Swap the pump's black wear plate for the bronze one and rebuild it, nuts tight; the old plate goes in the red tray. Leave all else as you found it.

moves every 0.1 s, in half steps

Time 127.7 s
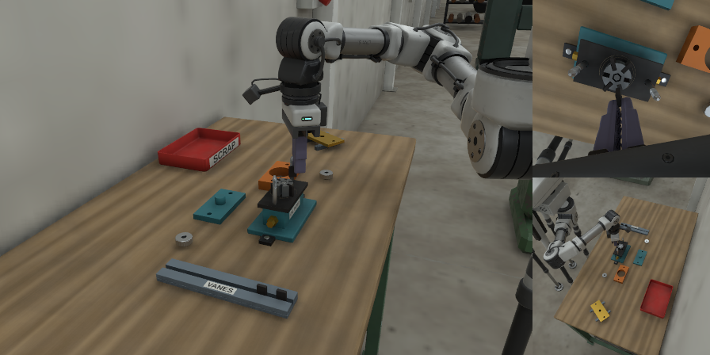C526 R511582432500600500485500599004e583538485

R476440432500518500500
R468464409500526500500e419436470
R462486398500528500500e411440465
R461500395498530499500e404452459
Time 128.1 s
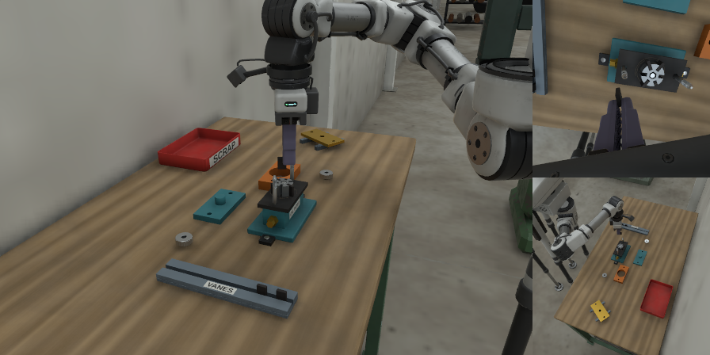C526 R505573415500600501500499600004e568526480

R461502395498530499500e391484460
R461504395499530502500e391492454
R461510395499532502500e391504449
R462526400500534500500e397510445
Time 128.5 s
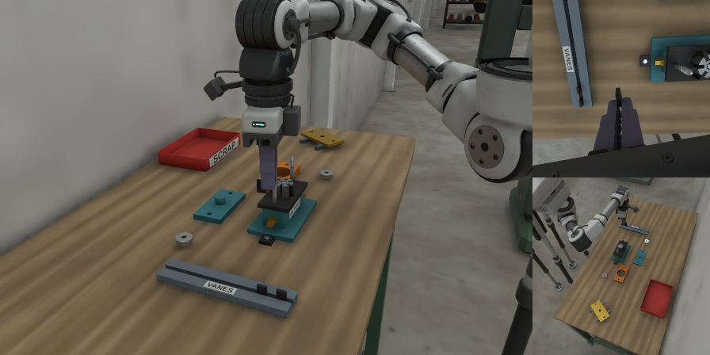C526 R497574394500600501522499598004e546522470

R465544406498534499500e407512443
R471568423499522502500
R480584443499510502500
R489594466
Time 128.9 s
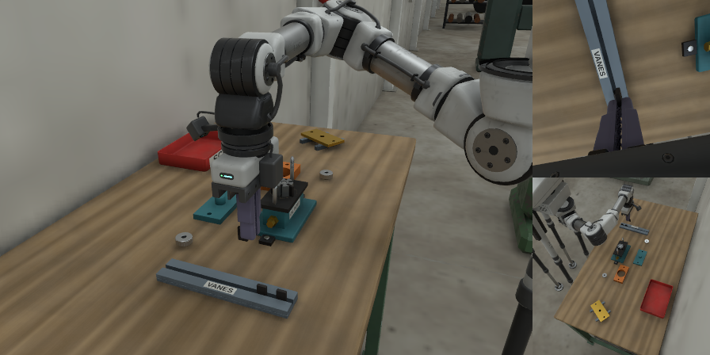C526 R491587378500600501537499593004e529526460

R492590483
R496570494
R499550497
R500534500
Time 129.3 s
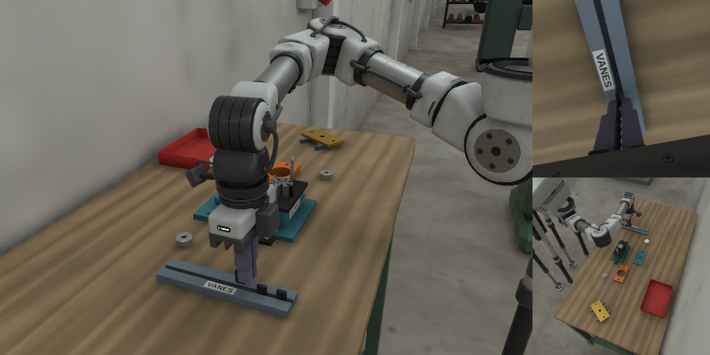C526 R490602375500600500537500593004e525532459

R501526503
R502514501
hold
hold
